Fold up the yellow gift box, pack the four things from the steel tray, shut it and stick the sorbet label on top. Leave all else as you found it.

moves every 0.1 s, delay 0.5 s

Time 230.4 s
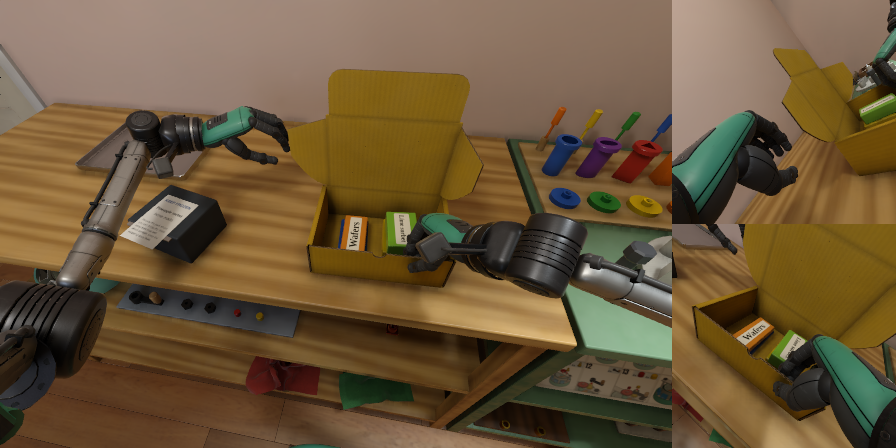C549 R529606319474596507490490599000t517541623i522554626m504551624r487548622l474550609e616565243 L472589374569571516431570482022t515472624i521434626m505435625r488434622l473432609e417584283 E509543

L517494480501499500500
Rt502525488i498485493l498500500 L507498474
R500507500 L501500472500502499500
L501500473500505499500
R500507500 L504500476500507500500
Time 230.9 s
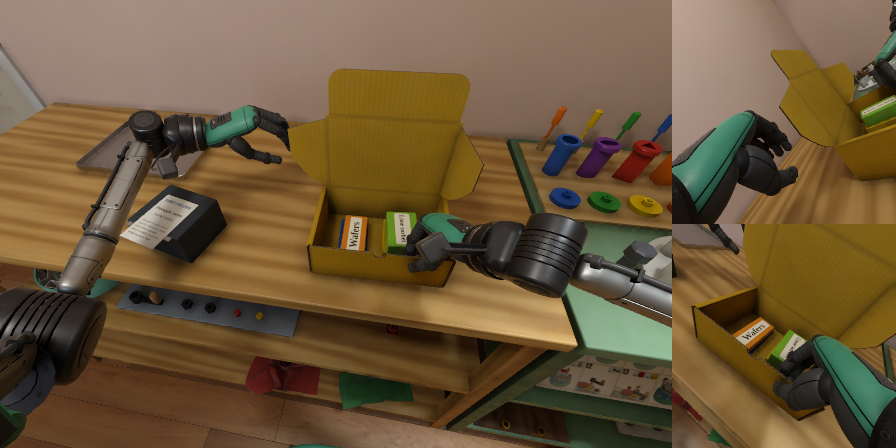C549 R529606319474596507490490599000t517541623i522554626m504551624r487548622l474550609e616565243 L476587371568571518432571482022t515472624i521434626m505435625r488434622l473432609e417586281 E509543

L510500479500509500500
L518500481500508500500
L524500483500506500500i501497500
L528501487
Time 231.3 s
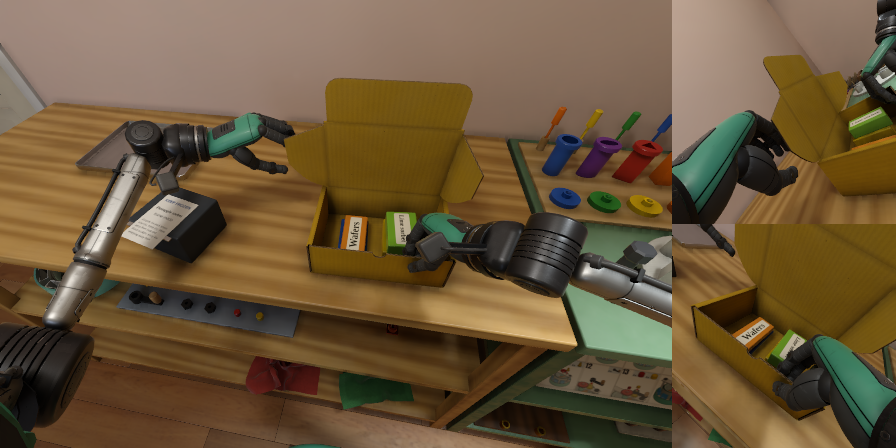C549 R529606319474596507491490599000t517541623i523555625m504551624r487548622l475550609e616565243 L478587360569570517432571484021t515472624i521435626m505435625r488434622l473432609e414591272 E509543

L530501491i501495501
L531500494i501495501
L525501495i500499500m500497501
L506500497500498500500i500501500m499496502e496501496
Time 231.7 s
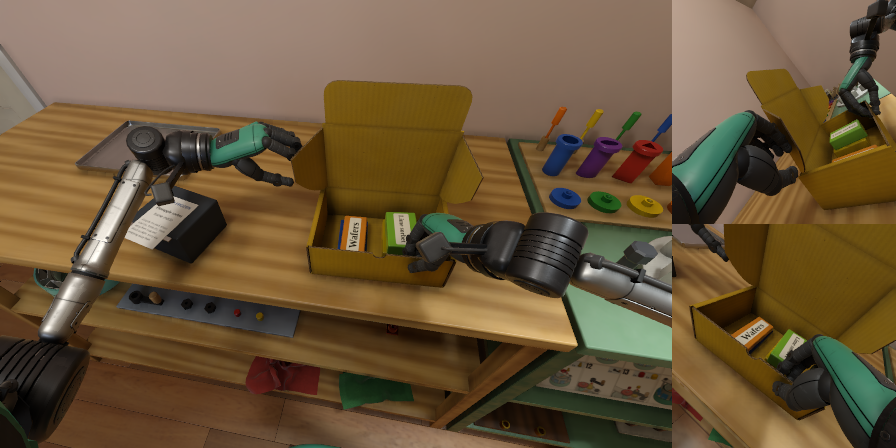C549 R529606319474596507491490599000t517541623i523554625m504551624r487548622l475551609e616565243 L484587351570571510430571491020t515472624i520438625m505435625r488434622l473432609e414593270 E509543

L486501494500495500500r500498500
L476500482500490500500
Rt501524489i496483493m500494497l497500500 L479500474500489500500m500499500
L489500481500493500500
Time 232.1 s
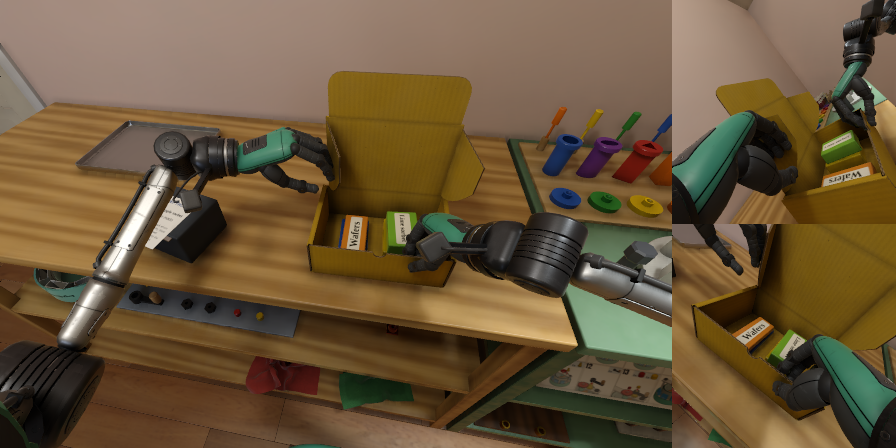C549 R529606319474596507491490599000t517541623i523555625m504551624r487548622l475550609e616565243 L495586348570570510430571491022t515472624i522433625m504436624r488436621l473432609e418595269 E509543

L497500494
Rm501493496r501496498
R501507500 Lm500501500
hold
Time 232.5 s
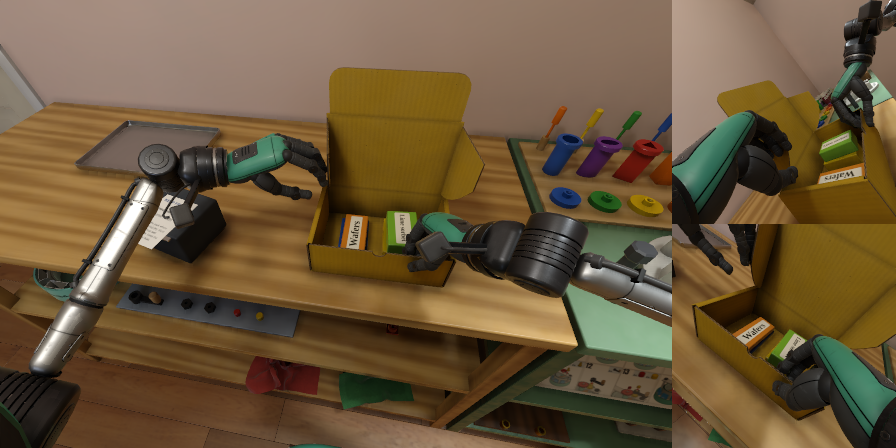C549 R529605319474596507491490599000t517542623i522555625m504551624r487548622l475550609e616565243 L488586341569570518432571483022t515472624i521434625m503434626r488434621l473432609e410596258 E509543

hold
L501501501
Rt501523489i503483493l497500500
hold
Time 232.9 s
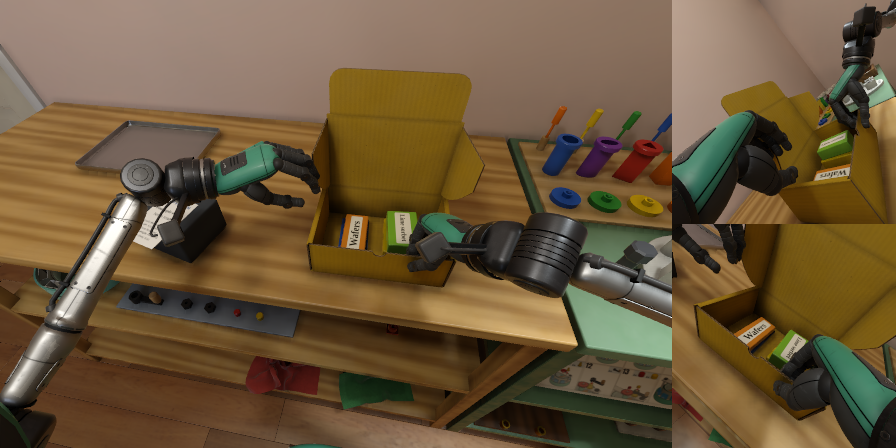C549 R529606319474596507490490599000t517542623i517555625m504552624r488548621l474550609e616565243 L487586340569570519432571482022t515472624i521434625m504434626r488434621l473432609e409596255 E509543

hold
Ri500483493r500498499l495501501 Lr500500501
Lt500501500i500499500m500499500r500499501l500498500
L500489494497496502500t500507500i500494500m500493500r500494501l500493500
L501474486494490504500t500512500i500488500m500488500r500487500l500489500
R500507499 L505462484492486506500t500513500i500487500m500487500r500486500l500487500
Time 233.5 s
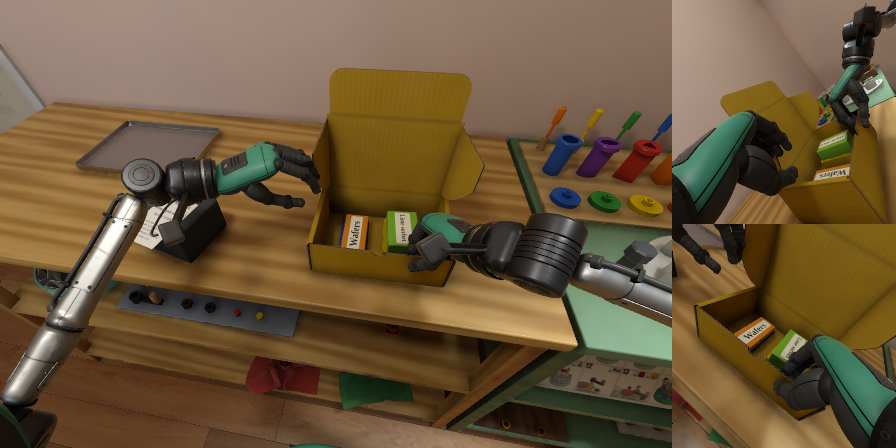C549 R529606319474596507490490599000t517542623i520555626m504551624r488547621l475550609e616565243 L487586340569570519432571482022t515472624i521434625m504434626r488434621l473432609e409596255 E509543

L510457490492484506500r500489499
L516456498492484505500r500493499
R500508500 L519457504491485505500r500499499e504485538
Rt499523489r500499500l494500500 L520459509491485505500r500501500
L521461512491484505500
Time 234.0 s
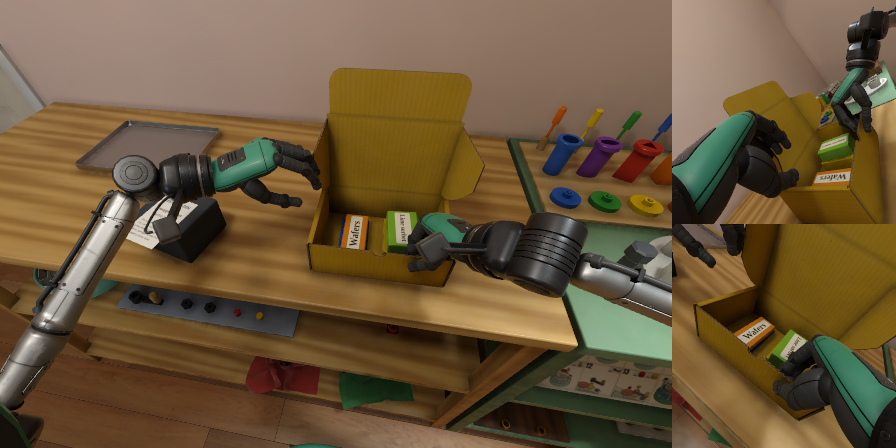C549 R529606319474596507490490599000t517542623i520555626m504551624r487547621l475551610e616565243 L487580336564574521432567472038t515480624i521426626m504426626r488426622l473424609e403593254 E509543

L522463516491484505500
L523464519491484505500
Rr501500500l493500500 L524467523492484505500
L525470526492484505500
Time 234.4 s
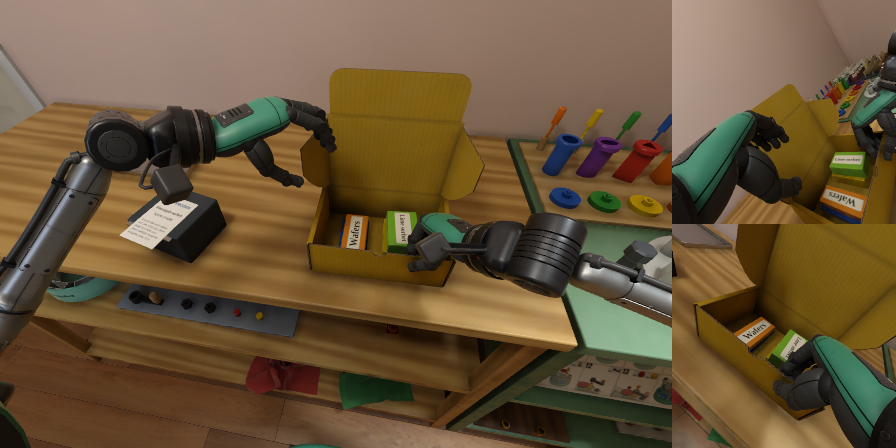C549 R529606319474596507490490599000t517542623i520555626m504551624r487547621l475551610e616565243 L493563336551582525435556449051t515486624i521420625m504420626r488418621l473417609e403586269 E509543

L523480531492484506500
Rr500499499l492501500 L521491535492484506500
L514505527494489504500
L506515513498495502500
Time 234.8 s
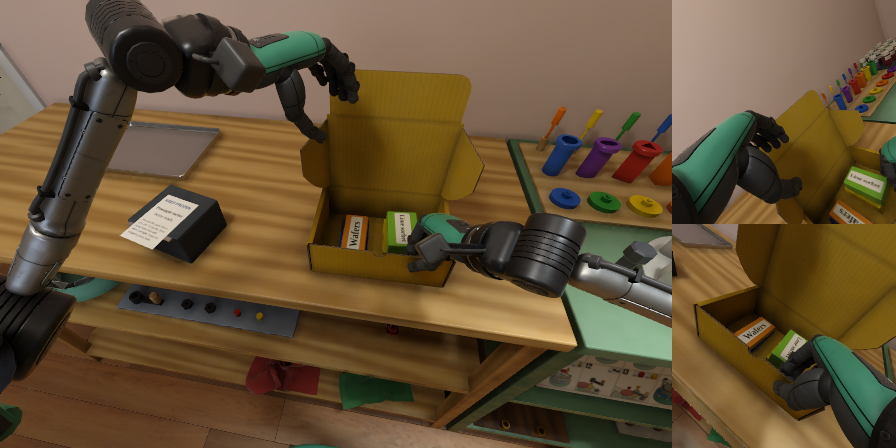C549 R529606319474596507490490599000t517542623i520555626m504551624r487548622l475551609e616565243 L501548342539589524445544429051t515486624i521420625m504420626r488419621l473417609e416575290 E509543

L500521504
Rt499522489r500498499l490501501 L499522501
R500507500 L500516501
hold
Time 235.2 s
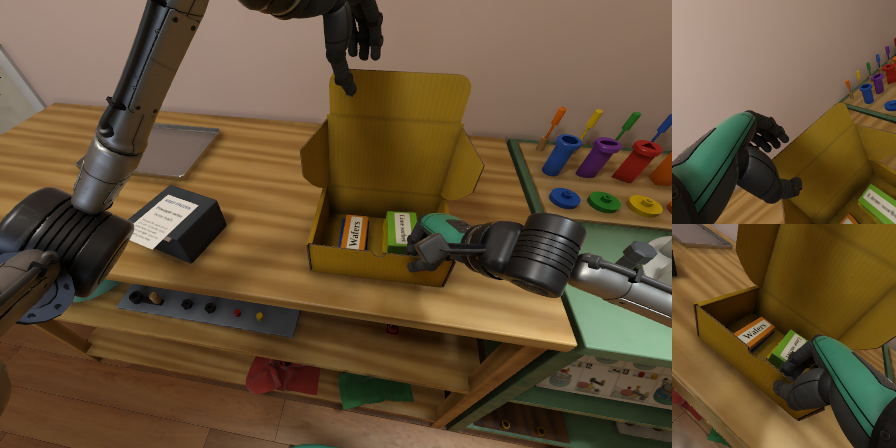C549 R529606319474596507490490599000t517542623i520555626m504551624r488548622l475551609e616565243 L510542354526594521459530414051t515486624i521420625m504420626r488419621l473417609e431563302 E509543

hold
hold
L497503478
L494506457499500500500
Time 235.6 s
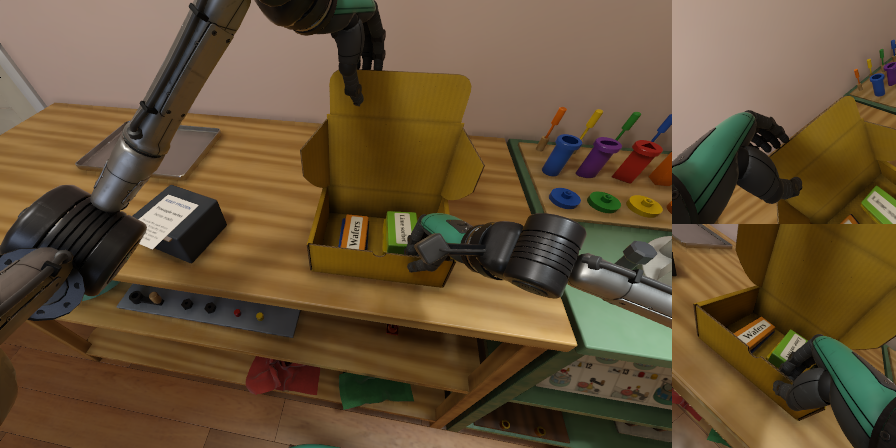C549 R529606319474596507490490599000t517542623i520555626m504551624r487548621l475551609e616565243 L510550356524595521461530413051t515486624i521420625m504420626r488419621l473417609e429568299 E509543

Rr501499500l489501500 L492509448495500502500
L493511452491500504500
L495514463489500505500i499502500
L498516474490501504500i499504500
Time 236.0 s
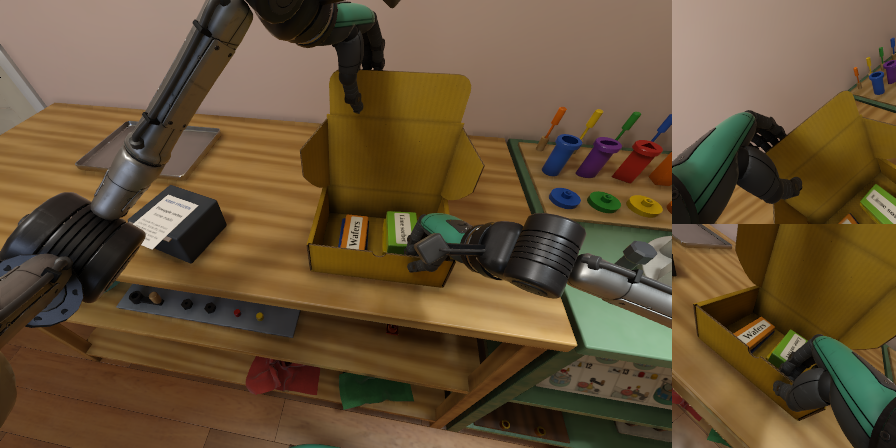C549 R529606319474596507490490599000t517542623i520555626m504551624r487548621l475551609e616565243 L510550355524595521461530413051t515486624i521420625m504420626r488419621l473417609e428569298 E509543

L499518483493501503500i499505500
L499522488i500506500m501502500
L499524493
L500525497i501504500m501504500
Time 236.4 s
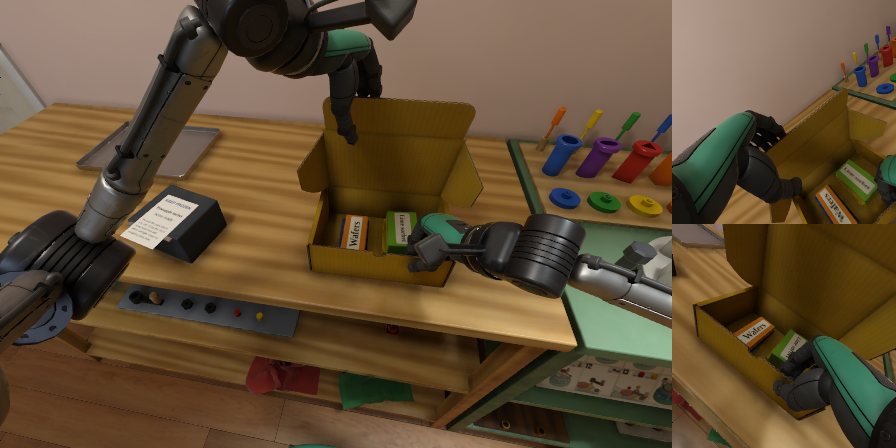C549 R529606319474596507490490599000t517542623i520555626m504551624r488548622l475552609e616565243 L507554335522596515461523411053t515486624i521417625m504419626r488419621l473417609e426572296 E509543

L501524502i501500500
L502522507i500498500m500504500
L502519513502500499500m500504500
Rt498522490m500494497l488500500 L503516519506500497500m500501500
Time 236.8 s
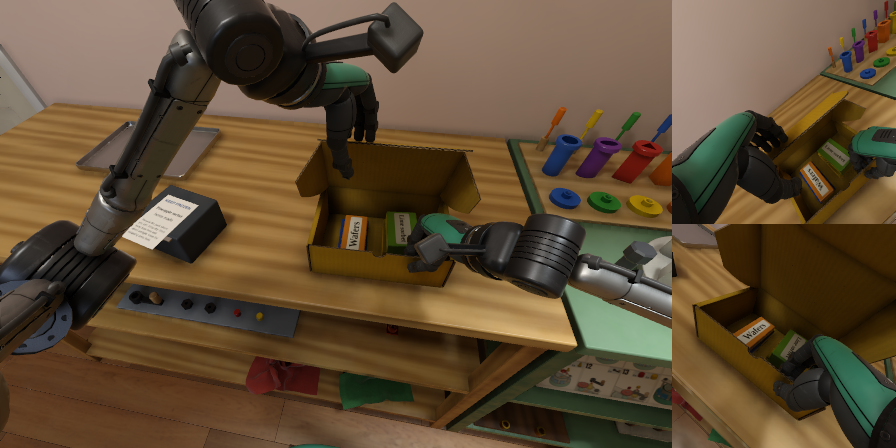C549 R529606319474596507490490599000t517542623i520555626m504551624r488548622l475552609e616565243 L506560327519598508460516410052t515486624i520421625m504418625r488419621l473417609e424576293 E509543

L503514524509500496500i500499500m500499500
L503512527510500496500
R501508500 L504512529511500495500r499497501
L504513529512500494500m500499500
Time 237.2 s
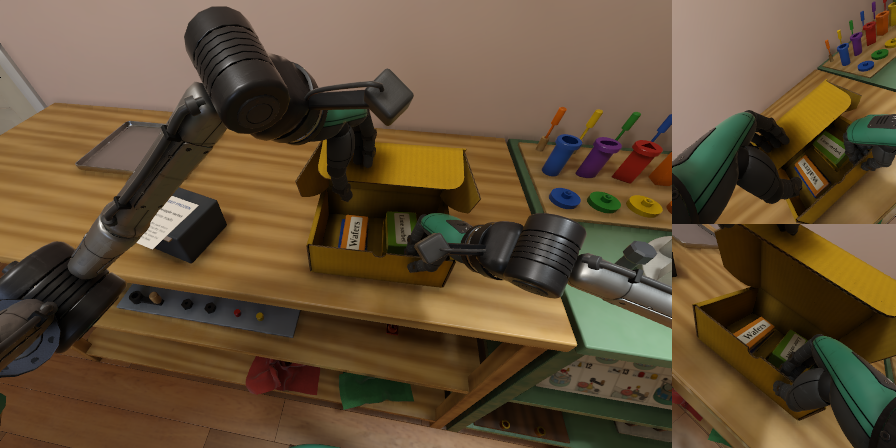C549 R529606319474596507490490599000t517542623i520555626m504551624r488548622l475552609e616565243 L506568328519598508459516410050t515486624i521422625m504421625r488420621l473417609e421579289 E509543

L503513527513500494500r499496501
L503512524511500495500
Rm501494498r500499499l487500500 L502509517507500497500
Lr500498501
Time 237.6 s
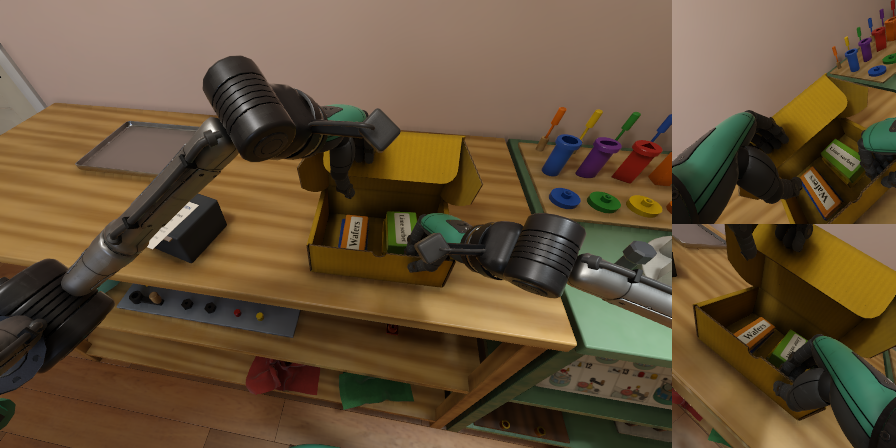C549 R529606319474596507490490599000t516542623i520555626m503551624r488548622l474553609e616565243 L508572337524595521461530413050t515486624i521420625m504421625r488422621l473417609e417582285 E509543

hold
hold
R501507500t499516494i500487495m501496498l491499500 L494492485496500501500t500498500i500502500m500502500r500502500l500502500e493494502
R501506500t499506498i500496498m500498499r500499500l497500500 L486481469492500503500t500495500m500501500r500503500
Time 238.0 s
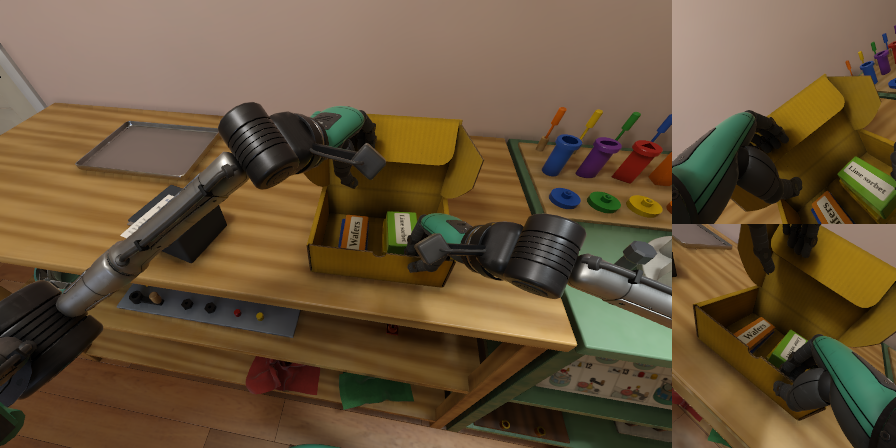C549 R529606319474596507490490599000t516542623i520555626m503551624r488548622l474553609e616565243 L509576347531588536463546419051t515486624i521420625m504420625r487419621l473417609e415585281 E509543

R501505500t500499500i500501500m500501500r500501500l500501500 L476471470492503504500t501489499i500506500m500503500
R501501499r500502500 L469467482493507503500t501484498i500508499m500504499
R502484498t499498500i500502500m500502500r500503500l501502500 L465469498493511501500t500502500i500499500m499500500r500501500
R506463497t499498500i500502500m500502500r500503500l499503500 L464472510493514499500
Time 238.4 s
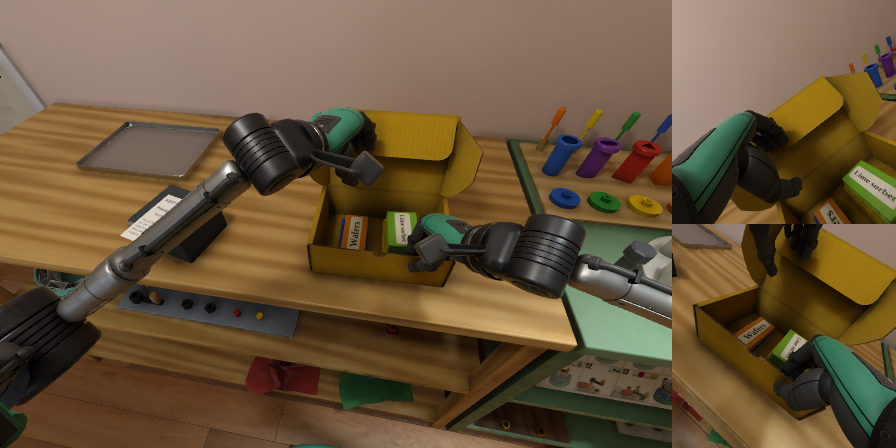C549 R529606319474596507490490599000t516542623i520555626m504551624r488548621l474553609e616565243 L509576347532587537464547419051t515486624i521420625m504420625r487418622l473417609e414585280 E509543

R516455494500496502500t499494500i500506500m500507500r500507500l499506500 L464476518492516498500
R527459493500493502500t499487500i500511499m500512500r500513500l497517500 L465480521491517498500
R534462496499491502500t499482501i500514499m500515500r500517501l499517500 L471486523491517498500
R534462500499490503500t499481501i501515500m500517501r500518500l499515500 L479491525490516499500t500501500
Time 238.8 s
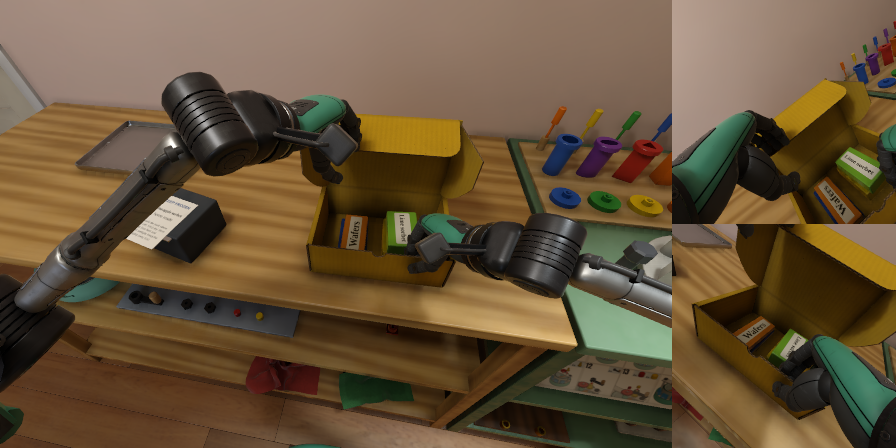C549 R529605319474596506491491599000t517540623i520557626m504553625r487549621l475554609e616564243 L499565336530592526457537418033t516474623i521427625m504424625r488421622l473419609e405577281 E509543

R530460508500490503500t500488501m500513501l499512500 L489495532490516499500
R526459515500489503500t500494500r500510500l499508500 L498497538490516500500
R521459521499489503500t500498500i500502500r500506500 L512500541490515501500
R518461526499489503500 L521501540491512501500
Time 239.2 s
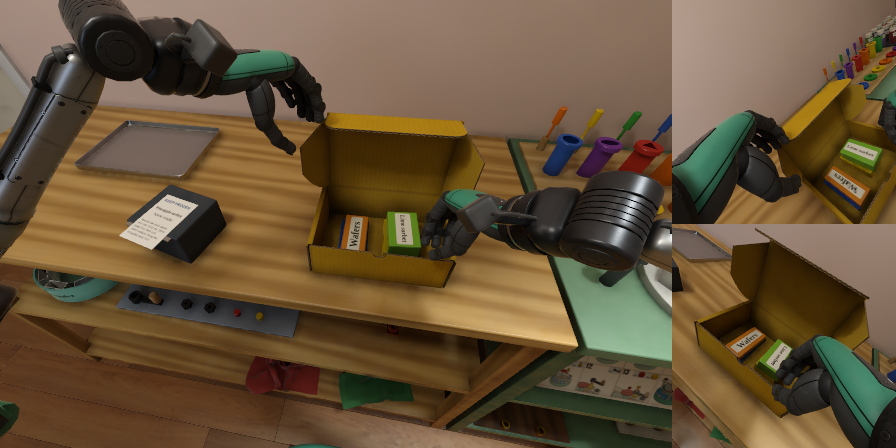C549 R537589316472596505485491598017t516531623i520565625m504562625r487559621l473565610e623552235 L485557343535593507439528426046t515483624i521422625m504422625r488422622l473419609e400570282 E509543

R518467531500488503500e492500528 L517502526495507501500
R519474536500487504500
R516483542500486504500
R509490547500485504500 L498500499
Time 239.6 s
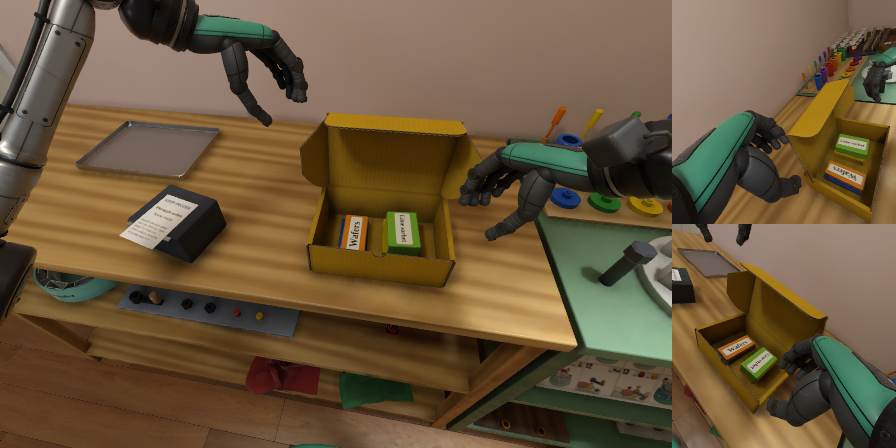C549 R549572320468595500471490595045t515517624i521577626m504577626r487576622l472580609e625546233 L481554355535593485423519439047t515484624i521422625m504422625r488422622l473419609e412563294 E509543

R500498550501486503500
R493502547501489502500
R493503530500494501500
hold
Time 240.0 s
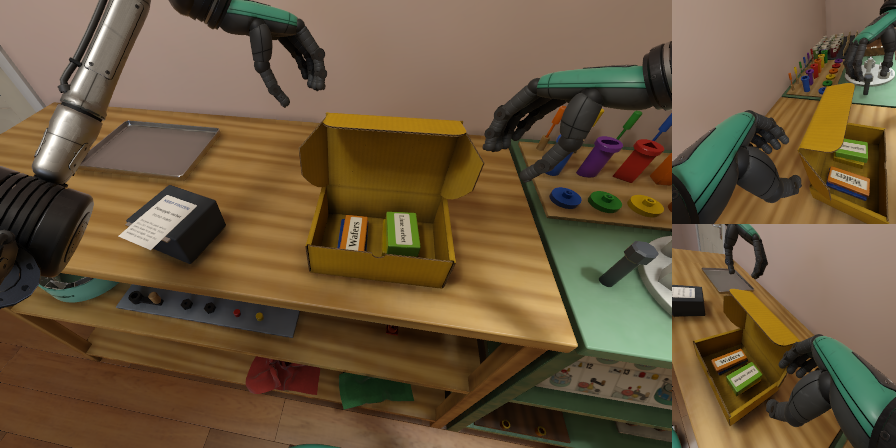C549 R557559333464593493455489589047t515516624i521578626m504577626r487578622l472580609e619547247 L487555363532592476417514445047t515484624i521422625m504422625r488422622l473419609e419559299 E509543

R501500500
hold
hold
hold
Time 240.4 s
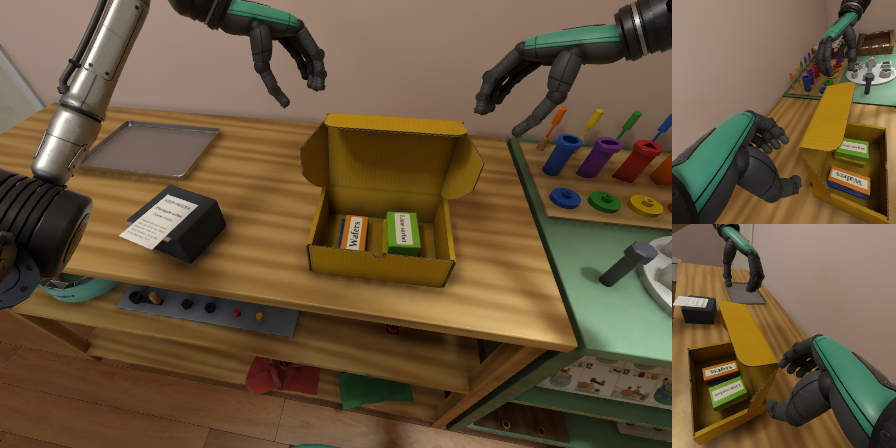C549 R556558352462591486440487579047t515516624i521578626m504577626r487578622l472580609e607548265 L487555363532592476418514445047t515484624i521422625m504422625r488422622l473419609e419559299 E509543

R497511505501500500500 L505513504
R493521509 L511525506
R491527511501500499500 L514532507
R490524511 L514530506
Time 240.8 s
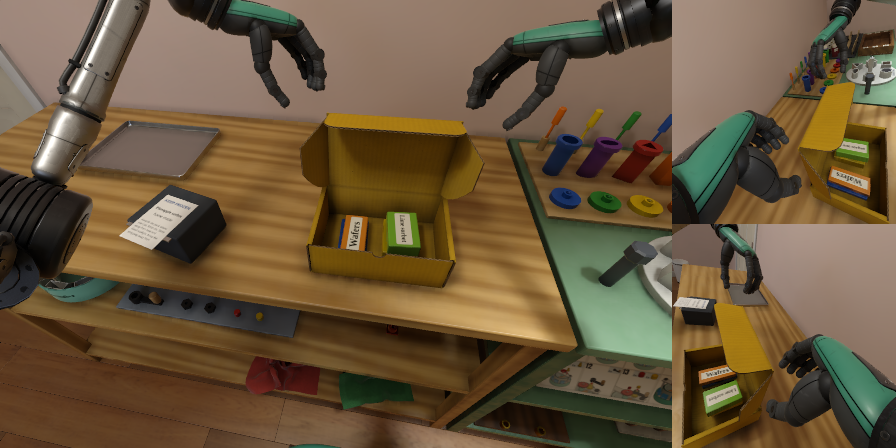C549 R556558353462591486440487579047t515516624i521578626m504577626r487578622l472580609e607548266 L487555364532592477418514445047t515484624i521422625m504422625r488422622l473419609e419559300 E509543

R486517505498500500500e495503504 L516521500497500501500
R480508499496500501500 L519509493495500501500
R478502495 L521502489
R478502493501500500500 L520501487501499499500
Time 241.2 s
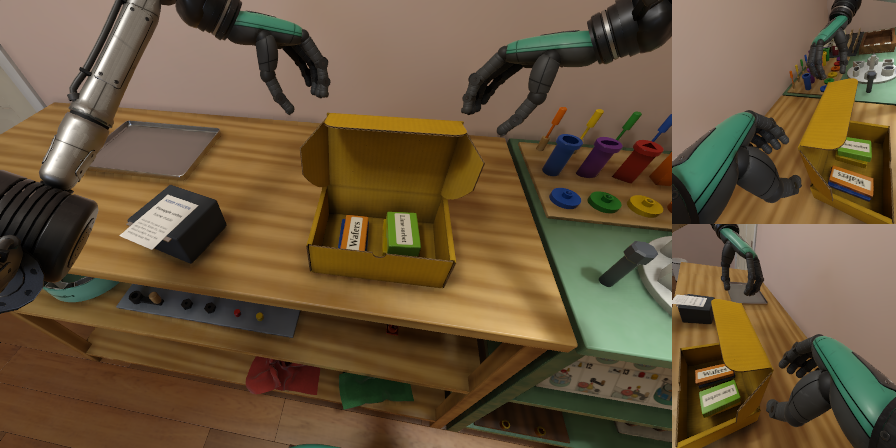C549 R554564356462592487440486579047t515516624i521578626m504577626r487578622l472580609e605551267 L489561365532592476418514445047t515484624i521422625m504422625r488422622l473419609e421562299 E509543

R484503489506500499500 L513503485506500499500
R490504485510500498500 L504504483510500499500
R495505483512500498500t502503500 L499504482512500498500t501497500
R495505482512500499500 L499505482512500498500
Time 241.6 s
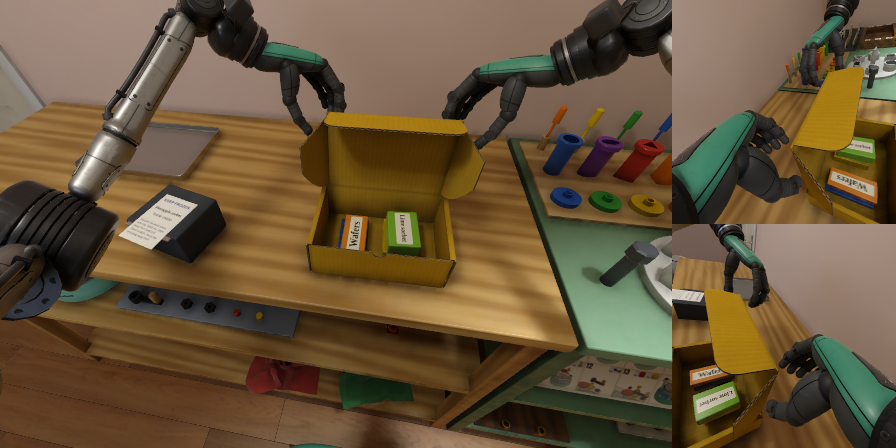C549 R548570357462591484439489579047t515516624i521578626m504577626r487578622l472580609e603552269 L496568364531591472418511444047t515484624i521422625m504422625r488422622l473419609e425564299 E509543

R495508481514500498500 L498508480514500498500t502496500
R496512479516500498500t503504500 L498512479516500497500
R497515479517500498500 L497515478517500497500t503496500
R497517480516500497500 L496516480517500498500
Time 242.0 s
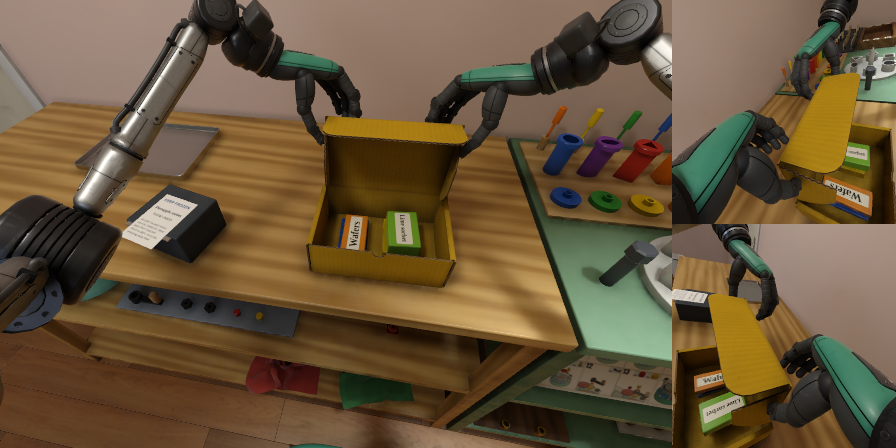C549 R542571353464593493439483577049t514514624i521578626m504577626r487578622l472580609e608555263 L500569358532593481418517445049t514486624i521422625m504422625r488422622l473419609e420570295 E509543

R498518482516500497500 L496516483517500498500
R499518485515500498500i501498500 L497517485516500498500i500501500
R500518487515500498500 L497517487515500498500
R500518488514500497500i501496499 L496517488514500498500
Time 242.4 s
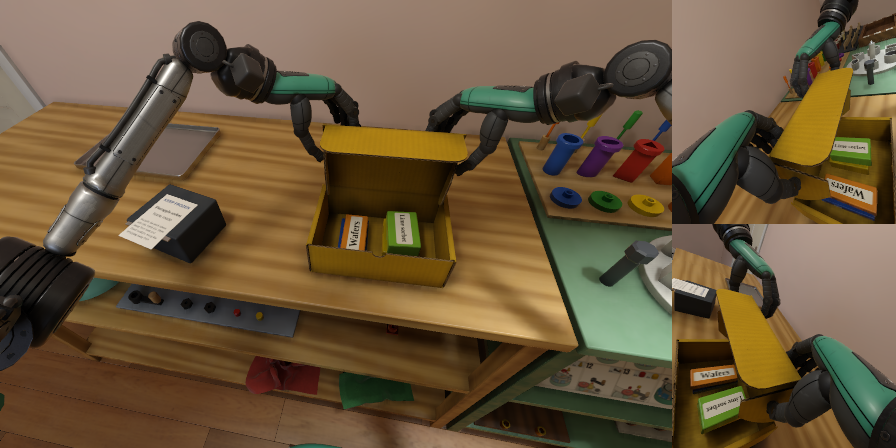C549 R541575345467593513439468572048t515515624i521579626m504577626r487578622l472580609e615558250 L500573351536593501419531451048t514485624i521422625m504422625r488422622l473419609e411578284 E509543

R501520488509500498500t500502500 L496518489509501498500
R502522490i500495499 L496520491
R503523493 L496520494500500500500t500498501
R504520496i500495500 L496518496
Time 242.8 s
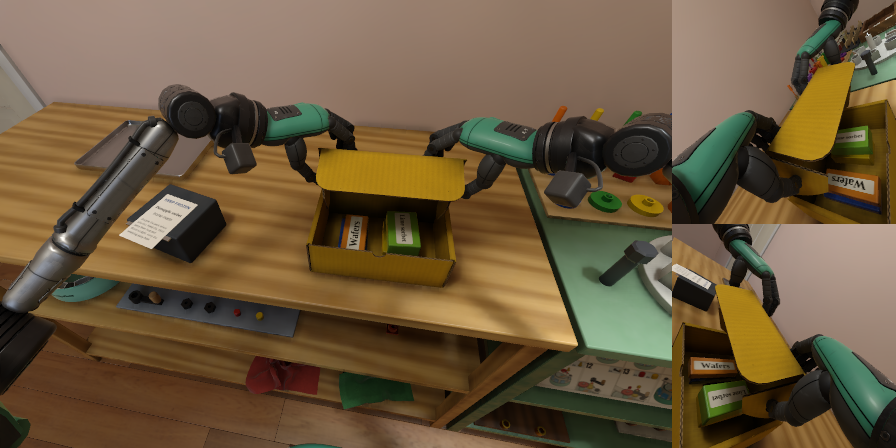C549 R540581339470589534437455564048t516516624i521580626m504577626r487578622l472580609e620559239 L498579345539589523420545459047t516484624i521422625m504422625r488422622l473419609e403583272 E509543

R509511499i500495500 L493508500
R515498502t500501500 L488496505
R523479508i499494500 L481477514t500500499
R526467511t499499500 L478466518t499502499
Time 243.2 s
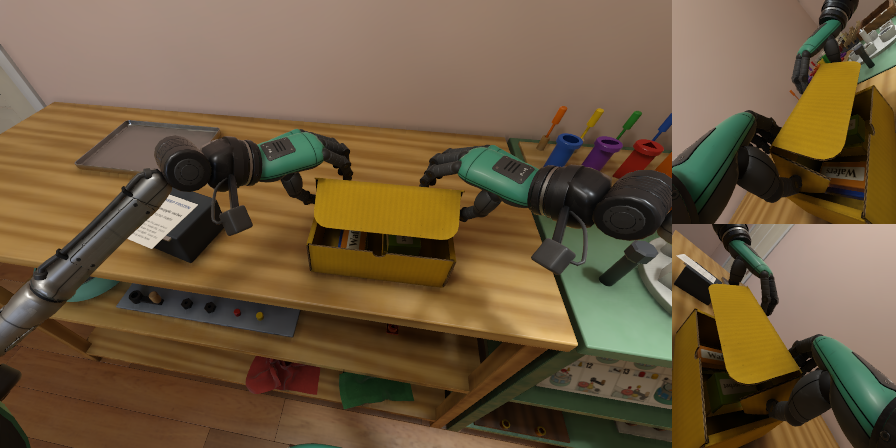C549 R540588335471585544437449558047t516516624i521579625m504577626r487578622l472580609e621560233 L496587341541585532421551465046t516484624i521422625m504422625r488422622l473419609e399585264 E509543

R519474508e503487500 L485473513
R508489503500499500500i500499500e502493500 L494489505
Rt500499500i500501500
Ri500503500
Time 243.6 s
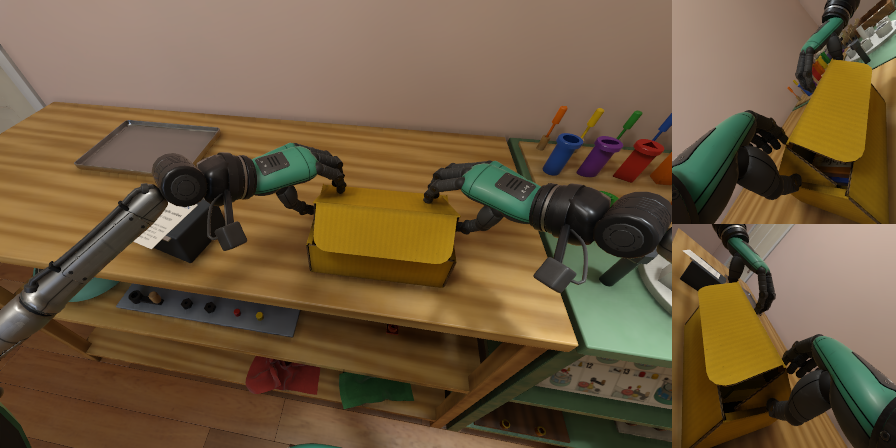C549 R544590334472585544436449558045t516517624i521577625m504577626r487578622l472580609e622557231 L492589342541586532421551465045t516482625i521422625m504422625r488422622l473419609e396583263 E509543

R499496500499501500500t500498500i500505500m500502500r500502500l500501500 L498497500t500497500i500503500m500503500r500503500l500504500
R495480499493504499500t500493500i500510500m500507500r500507500l500506500 L485486497t500495500i500505500m500505500r500505500l500507500
R491462497487507499500t500488500i500513500m500512500r500512500l500511499 L471475494501499499500i500505500r500505500
R488456498484510498500t500489500 L460482489503494496500t500499500i500501500m501500500r500504500
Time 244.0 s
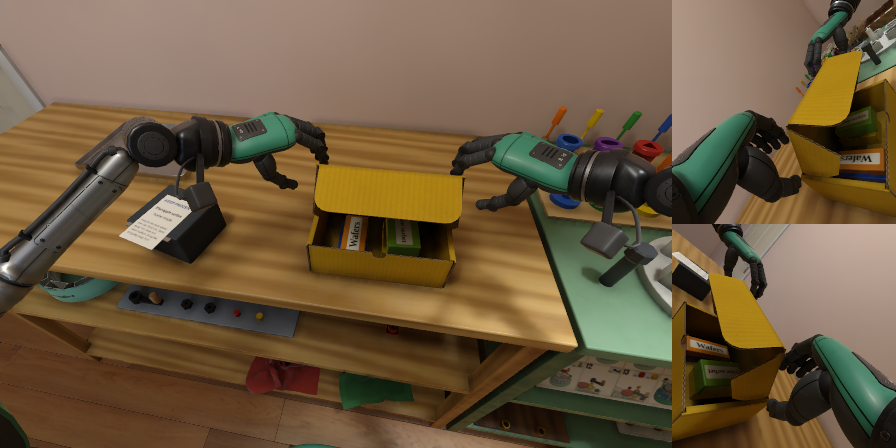C549 R551582337472586543436450558044t515517624i521574625m504577626r487578622l472580609e623554231 L487580346541586532421550465047t515484624i521422625m503422625r488422622l473419609e395580266 E509543

R485463500483511498500 L457498486505490493500t500493499i500504499m501502500
R483474504482510498500 L456507484507487491500t500499500i500501500m500502500e488509437
R481483507482510499500l500501500 L455508484507486490500t500496500i500503500m500502500e504521433
R479490509483510499500 L452509483507486491500t501490498i500506499m500503499
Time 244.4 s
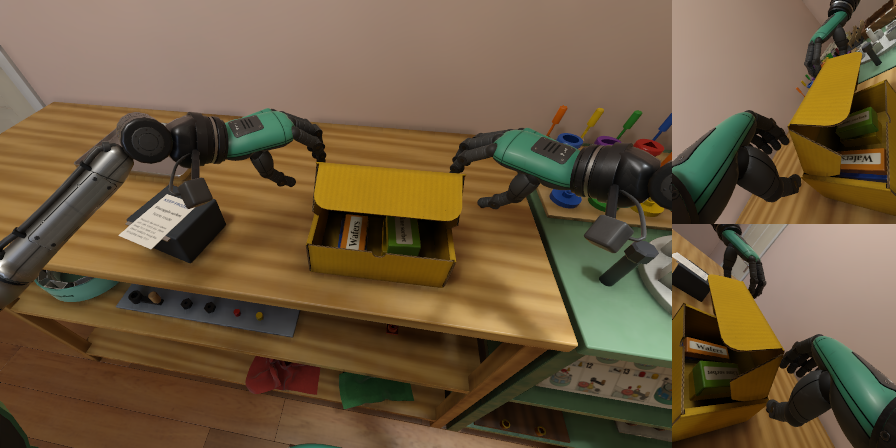C549 R549577337473588539438454563054t515513624i521581625m504581626r487582622l472584609e623552234 L483576345541586532421550465040t515481624i521426626m504425625r488425622l473424609e391577264 E509543

R477494510483510498500 L450509483507486491500t500501500i501500500m500501500
R474499512483509498500 L449509482506486492500i500498500
R471503513483509498500 L449508481506487492500m500499501
R470506513483510498500 L449508481505487492500
